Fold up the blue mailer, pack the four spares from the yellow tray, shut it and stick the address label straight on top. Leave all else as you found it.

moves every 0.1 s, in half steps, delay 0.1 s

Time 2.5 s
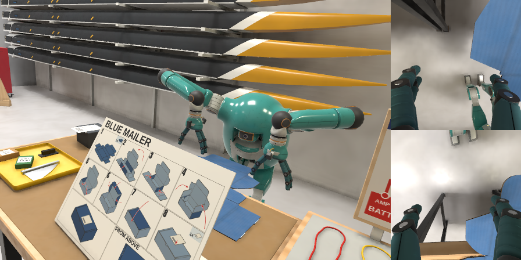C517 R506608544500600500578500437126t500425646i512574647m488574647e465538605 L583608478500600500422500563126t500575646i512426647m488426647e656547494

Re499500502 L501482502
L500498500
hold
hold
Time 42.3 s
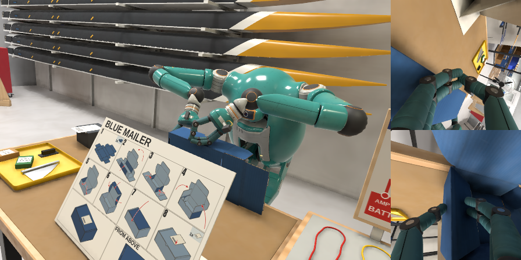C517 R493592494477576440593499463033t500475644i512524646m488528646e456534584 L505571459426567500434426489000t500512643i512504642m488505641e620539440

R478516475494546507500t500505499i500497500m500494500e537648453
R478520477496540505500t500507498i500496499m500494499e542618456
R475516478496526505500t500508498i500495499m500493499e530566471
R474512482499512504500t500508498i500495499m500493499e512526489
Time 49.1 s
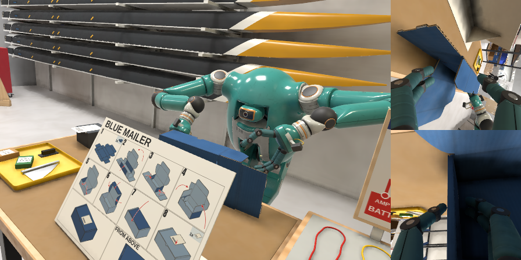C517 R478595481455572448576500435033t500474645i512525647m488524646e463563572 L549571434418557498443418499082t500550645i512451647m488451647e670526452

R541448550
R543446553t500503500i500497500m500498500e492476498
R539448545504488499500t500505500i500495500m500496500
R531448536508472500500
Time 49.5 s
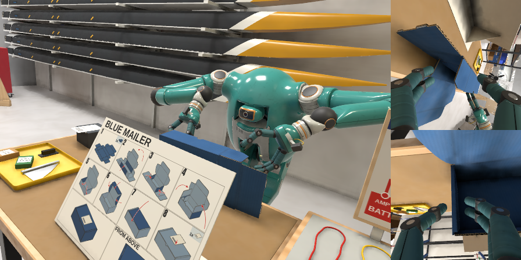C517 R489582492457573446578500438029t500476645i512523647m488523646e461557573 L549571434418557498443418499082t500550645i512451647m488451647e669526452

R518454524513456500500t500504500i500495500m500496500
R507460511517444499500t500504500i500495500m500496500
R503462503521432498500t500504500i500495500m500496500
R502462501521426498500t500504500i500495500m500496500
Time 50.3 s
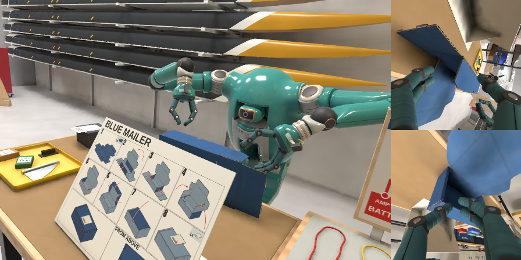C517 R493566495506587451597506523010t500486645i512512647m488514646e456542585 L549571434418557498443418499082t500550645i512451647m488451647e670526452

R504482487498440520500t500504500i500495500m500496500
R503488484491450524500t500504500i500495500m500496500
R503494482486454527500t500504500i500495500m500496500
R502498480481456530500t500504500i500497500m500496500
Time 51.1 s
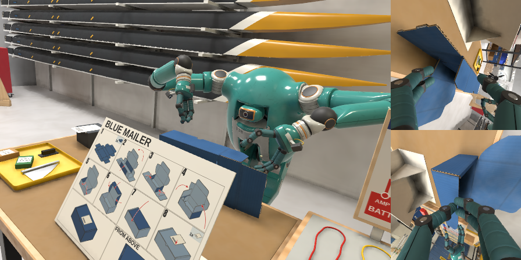C517 R494562486509579440542552575000t500494645i512504647m488505646e457543582 L549571434418557498443418499082t500550645i512451647m488451647e669526452

R501502475475466528500t500526483i500478488m500480489
R502502473478470525500t500521487i500482490m500484492
R502502451479472523500t500514492i500488494m500490495
R503506421481474521500t500506496i500494497m500496498
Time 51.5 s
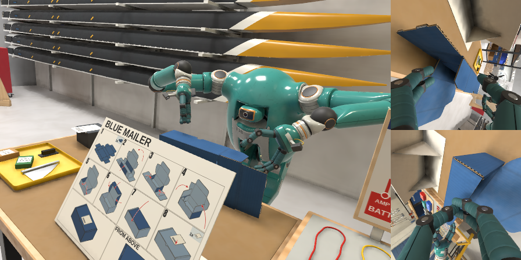C517 R494562480510571431515568572000t500499643i512501645m488502644e456545583 L549571434418557498443418499082t500550645i512451647m488451647e670526452

R505506399487484515500t500500499i500499499m500501500
R507506394t500497500i500502500m500503501
R507504429t500498500i500501500
R502502473
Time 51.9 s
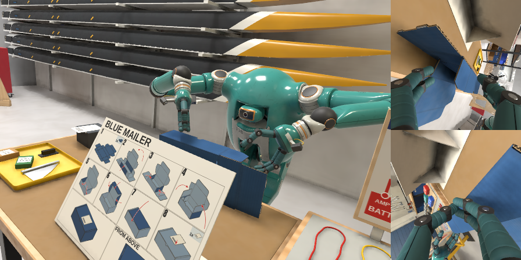C517 R495563459511567427502573568000t500496643i512503646m488504645e461549569 L549571434418557498443418499082t500550645i512451647m488451647e670526452

hold
L499500502
hold
hold
R501498502
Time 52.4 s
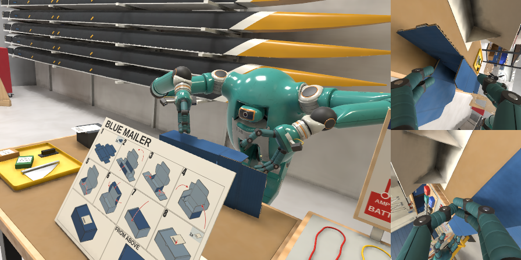C517 R495563458511567427502574568000t500495643i512503646m488505645e462549566 L549571434418557498443418499082t500550645i512451647m488451647e670526452

R503496503m500500501 L501500502
hold
Rm500499500
R500500500 L500500500
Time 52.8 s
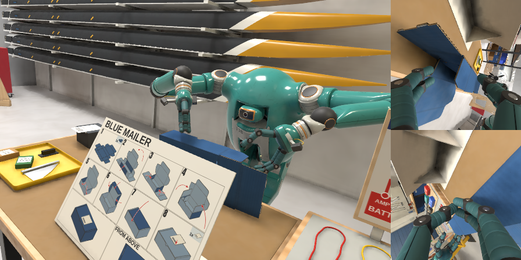C517 R495563458511567427502574568000t500495643i512503646m488505646e462549566 L550571435418557498443418499082t500550645i512451647m488451647e670526452

hold
R501502498500498500500
R505520483500492500500
R509538469500486500500 L500504500
R507540477500488500500 L493528504499494502500
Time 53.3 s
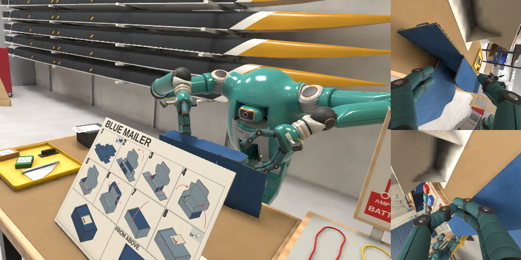C517 R496567455515567427499573568000t500495643i512503646m488505646e463551564 L550572435418557498443418499082t500550645i512451647m488451647e670526452

R500532492 L486552511499488504500
R499528498 L485560514500488508500
R497530495 L486562511500494513500
R499538496 L485562508499498516500
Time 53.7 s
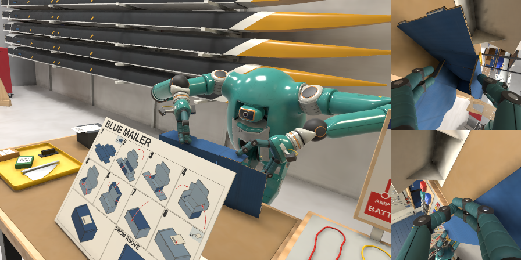C517 R496571454517567427497574567000t500494644i512501645m488502645e463553563 L547582437416553492447416495082t500550645i512451647m488451647e668531450

R504542501t500501500i500503501 L481558509498500520500
R505540504i500505502 L468546517497500524500
Rt500502499m500506502 L455534524495500530500
R503538497i500507502 L448522526496500534500t500508500i500493500m500493500
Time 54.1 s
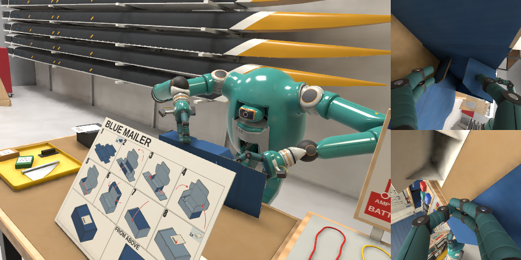C517 R496572454516566427496574567000t500491645i512497644m488498644e463554564 L540593441407536492464407497082t500550645i512451647m488451647e667556452

R503538497i500508502 L448512526495500532500t500509500
Rt500502499 L450504527496500528500t500510500m500493500
Ri500509503 L453500525497498524500t500508500m500496500e467606548
L452498527496500522500t500505499e462594549
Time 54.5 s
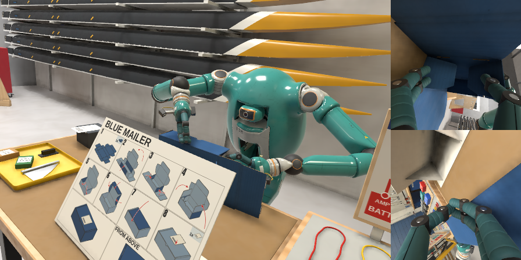C517 R496572454516567427496574567000t500491644i512496643m488498643e463554564 L530594448402516491484401498097t500559646i512444647m488444646e662581461

L455500526497500518500
Rm500508502 L456500527498500514500
Rt500502499i500510503 L461502524499500510500t500501500e462554535
Rm500508503 L489500522499500502500t500489501i500507500m500508500e490538534
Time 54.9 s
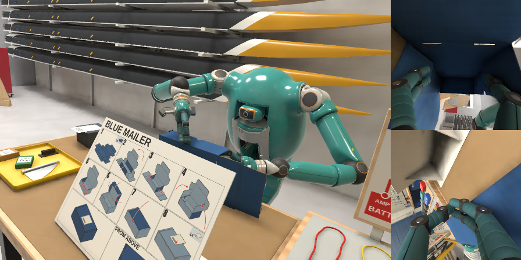C517 R496572454516567427496574567000t500491644i512496643m488497643e464554564 L523594453401506491494400500100t500560645i512444647m488443647e656592467

Rt500501499m500509503 L536494519502500494500t500485501i500511500m500512500e533510529
L571490515502500488500t500488500i500511500m500511500e567484520
Rt500501500i500511504 L582488512503500484500t500494500i500511500m500512500e580466512
L579476501502500480500t500497500i500511500m500512500e576442491
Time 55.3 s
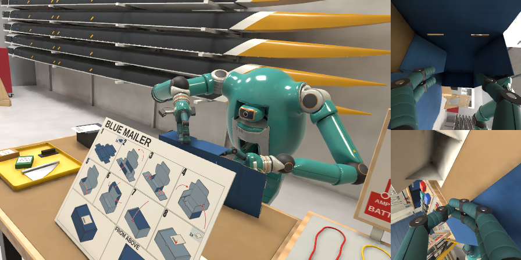C517 R496572454516567427496574567000t500490643i512496642m488497642e464554564 L532593457401511491489401499075t500547646i512454647m488454647e661596473

L572458482503500476500t500496500i500511500m500511500e567410464
L561440464505500470500t500494500i500505500m500505500e553376441
Rt500501500i500512504 L553426449504500466500t500492500i500505500m500504500e540338429
L541418441501500461500t500496499i500504499m500504499
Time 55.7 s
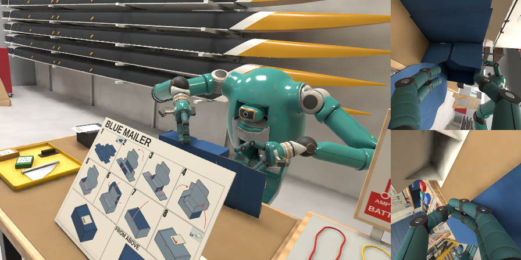C517 R496572454516567427496574567000t500490644i512496643m488497642e464554564 L547583453405531491470405497060t500542646i512464647m488465647e676577467

L523420438499498456500t500483497i500515497m500515497
L504426439495494455500t500495500i500501500m500501500
Rt500500499i500512504 L489444447495492455500t500488498i500507499m500506499e426464448
L479454452492492456500t500501501i500498501m500497501e400508445
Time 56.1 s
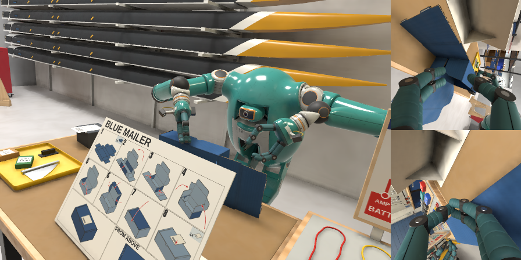C517 R496572454516567427496574567000t500490643i512496642m488497642e464554564 L551566440423562486438422498041t500530645i512472646m488472646e669544451

L471458451491500453500t500498500i500501500m500501500e373516443
Rt500501500i500513504m500510504 L465460450491510447500t500493499i500506499m500507499e347504447
L463468455493518446500t500497500i500502500m500502500e353482460
L471484466499526456500t500501501i500499501m500498501e390468477
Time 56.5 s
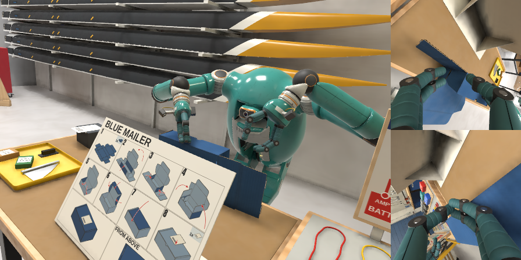C517 R496572454516567427496574567000t500489643i512496642m488497642e464554564 L546558431445582485416446505033t500525644i512475646m488476645e648546442

L481498473502530465500
L482504476505536468500m500497501
L479508479508542467500e425460498
L477510479508546465500t500501500i500499500e428440503
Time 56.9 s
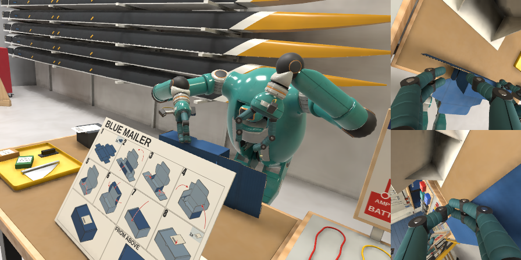C517 R496572454516567427496574567000t500489643i512496642m488497642e464554564 L541558426471596500409472531038t500528646i512473647m488472647e623537439

L478512477508548465500e422432510
L478514477508548465500e409436518
L478512477510548466500e399442530
L479512479510544467500e398452540
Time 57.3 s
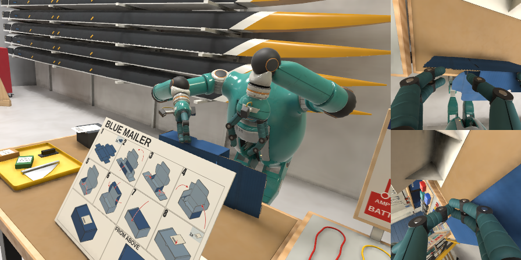C517 R496572454516567427496574567000t500489643i512496642m488497642e464553564 L537560423495599511419490558039t500529646i512472647m488472647e609526442

L483510480507540471500e396466548
L489506486503526482500e429480535
hold
L500504494
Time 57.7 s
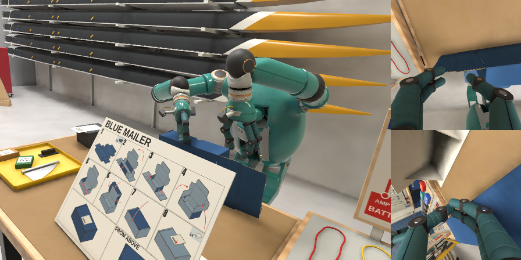C517 R496572454516567427496574567000t500489643i512496642m488497642e464554564 L535561421516598514434500575039t500529646i512472647m488472647e588518451

L500502494500500500500
hold
L497504497
hold
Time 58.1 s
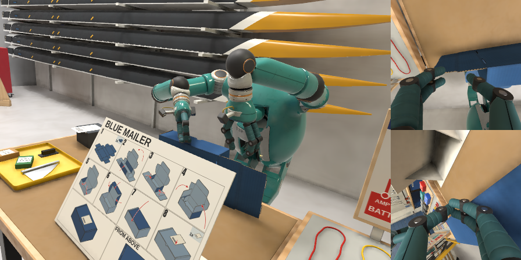C517 R496572454516567427496574567000t500489643i512496642m488497642e464554564 L535561420516598513434500575039t500529646i512472647m488472647e588518451

hold
hold
Rm500510504 L498504493
hold
L497504495
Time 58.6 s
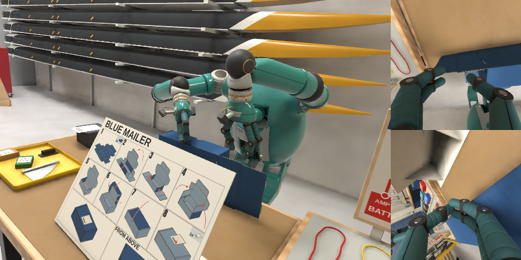C517 R496572454516567427496574567000t500489643i512496642m488497642e464554564 L535562420515598513434500575039t500529646i512472647m488472647e588518451

hold
hold
L497540495502500499500
L496580493505500497500
L496596493506500495500
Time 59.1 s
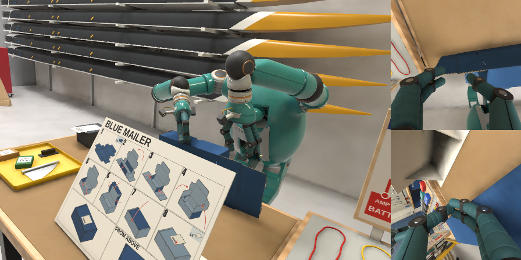C517 R496572454516567427496574567000t500489643i512496642m488497642e464554564 L535564420516598514434500575039t500529646i512472647m488472647e587520451

L498590493503498497500
L504576501503492497500
Rt500500501 L512558510503484497500
L519532520503470497500
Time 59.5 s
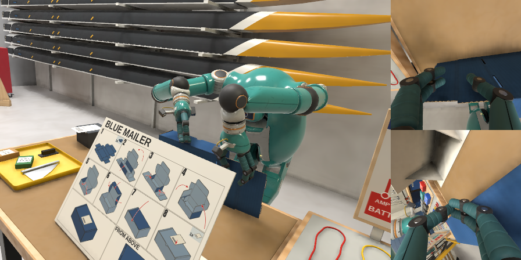C517 R496572454516567427496574567000t500489643i512496642m488497642e464554564 L535584420518597518431499573039t500529646i512472647m488472647e588531450

L525512528503456497500
L522502530504452495500
L517500528504454495500
L512502529506452495500
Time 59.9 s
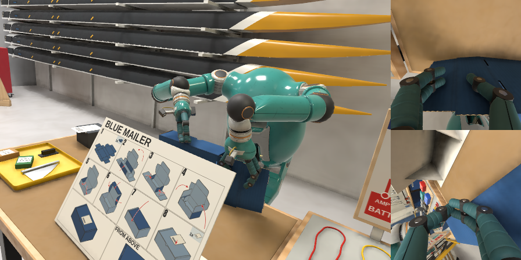C517 R496572454516567427496574567000t500489644i512496642m488497642e464554564 L540587426515596524414501552039t500529645i512472647m488472647e597532445

L510500528506450495500
L508500530507450498500
L503500530507452498500
L501502532507452498500
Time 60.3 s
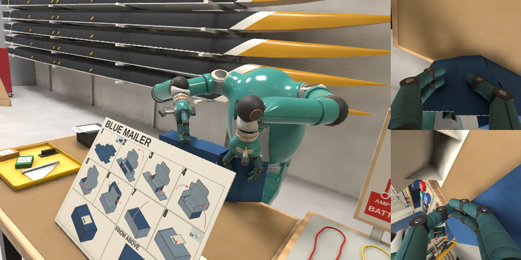C517 R496572454516567427496574567000t500489644i512496642m488497642e463554564 L542586433506594532401502513039t500528645i512472647m488472647e609534441

L499502531507450498500t500502500
L498502529506450500500
L494502527508450500500t500503501
L490502526508452500500
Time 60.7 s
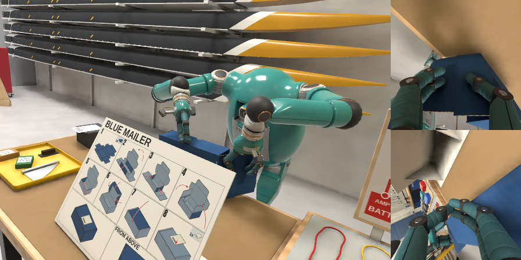C517 R496572454516567427496574567000t500489644i512496642m488497642e464554564 L542586440496593536402503480039t500528645i512472647m488472647e616534440

L488502526508452502500t500503501
L488502526507452504500
L489504524507450504500t500507501i500496500m500497500
L488504519505450504500t500508500i500495500m500496500
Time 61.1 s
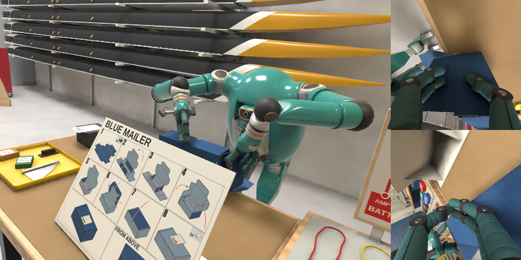C517 R496572454516567427496574567000t500489644i512496641m488497642e464554564 L540586447479591537418504442040t500529646i512472647m488472647e627534439

L489506515505450504500t500508500i500496500e539490501
L488508513507452506500t500507500e537490503
L488508511506452508500t500502500
L489508509504450507500t500499500m500499500
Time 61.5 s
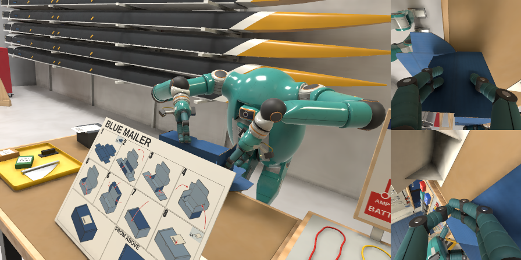C517 R496572454516567427496574567000t500489644i512496641m488497642e464554564 L538586450465589530441505419051t500536646i512468647m488469647e633533439

L489510509502450507500t500497500
L486510506502450509500t500497500m500499500
L485510502502450509500t500496500i500503500
L485510500500450508500t500496499m500503499
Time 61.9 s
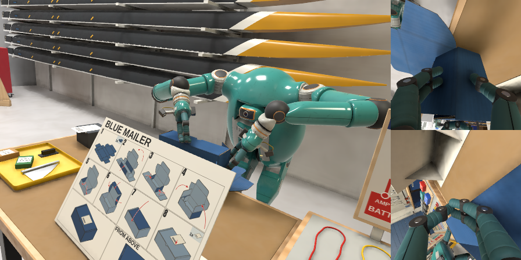C517 R496572454516567427496574567000t500489644i512496641m488497642e464554564 L536588452451585517474504404050t500535646i512468647m488467647e639531440

L485510500498450508500t500495499i500505499m500506499
L484510497498450508500i500503499
L485510493495450509500t500495499i500504499m500506500
L486510492495450509500e474514496
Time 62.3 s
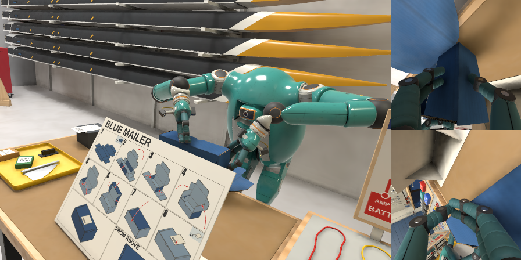C517 R496572454516567427496574567000t500489644i512496641m488497642e464554564 L533589453443582495514504401042t500530645i512472646m488470646e639533440

L485512489495448509500t500496500i500503500e464518495
L485512487494448507500t500496500i500503500m500504500
L486512485492450506500m500504500
L483514480490448505500t500496500i500503500m500505500e440548499
